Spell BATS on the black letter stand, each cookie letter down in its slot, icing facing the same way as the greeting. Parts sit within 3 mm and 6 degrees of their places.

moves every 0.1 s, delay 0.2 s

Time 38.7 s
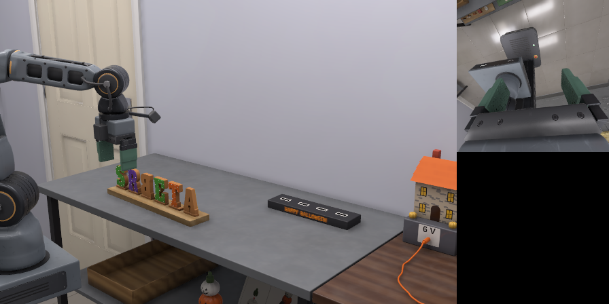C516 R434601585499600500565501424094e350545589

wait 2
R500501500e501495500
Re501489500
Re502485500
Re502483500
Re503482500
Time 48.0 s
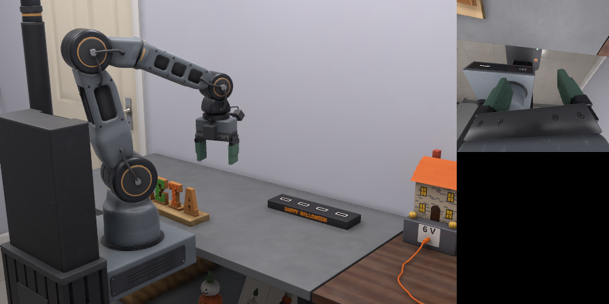C516 R491610622500600500592500460081e423532580

R469517549501482501500
R468517549501482500496
R468517549501482500500
R468517549502482501496
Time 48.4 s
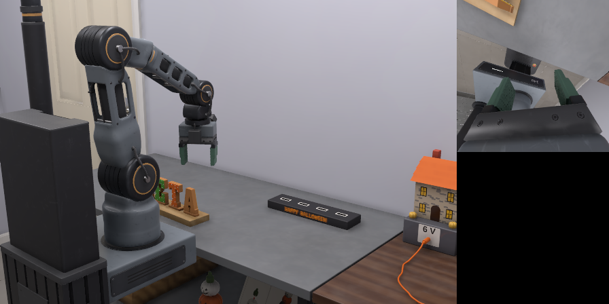C516 R478618643499600499599500486072e433531582

R469517549502483501500
R469517549501483501495
R468517549501482501500
R468517549501482500496
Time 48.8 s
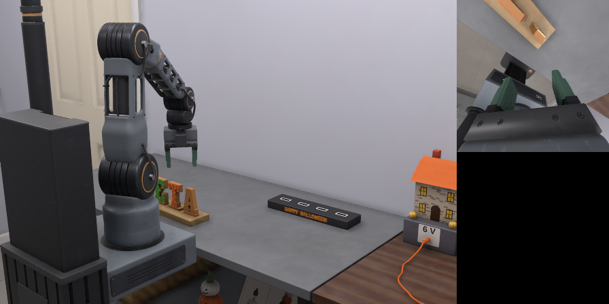C516 R464626665500600500599500513064e442530597

R469517549501483500500
R469518549501482501496
R469518549501482501500
R469517548501483500496
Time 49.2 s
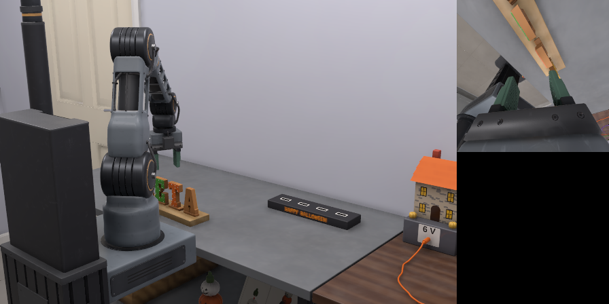C516 R450634686500600500592500539055e443535617

R472515543501484500500
R476513538501486500500
R482510528501490501500
R488507519501494501500
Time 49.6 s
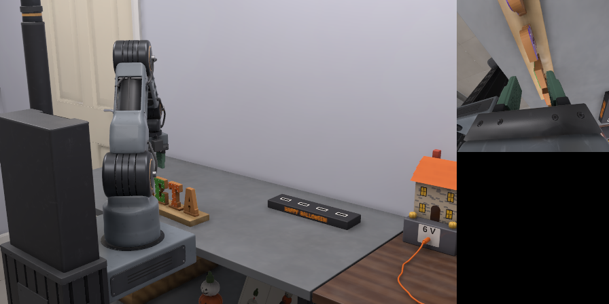C516 R437641707500600500578500562047e439544636

R495503510501497500500
hold
hold
hold
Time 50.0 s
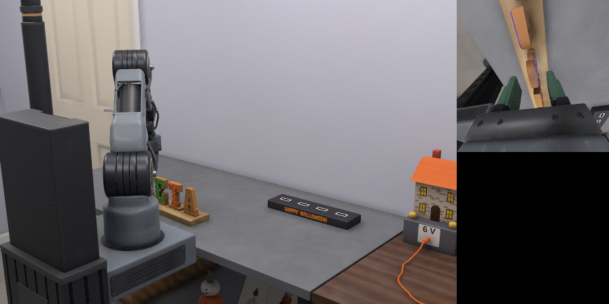C516 R431644716499600500571500570047e436550643

hold
R501508498
R502516497500500500491
R501521498
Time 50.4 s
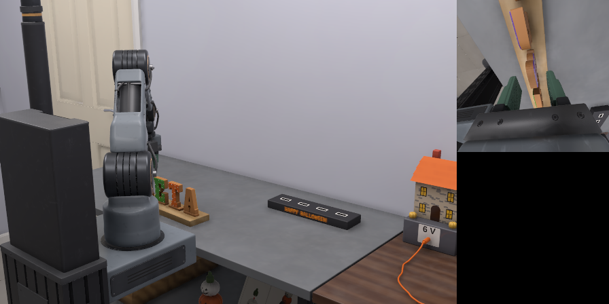C516 R431645716499600501571500570047e437550643

R500522499500500500483
R500519499
R500513500500500500464
R500508500
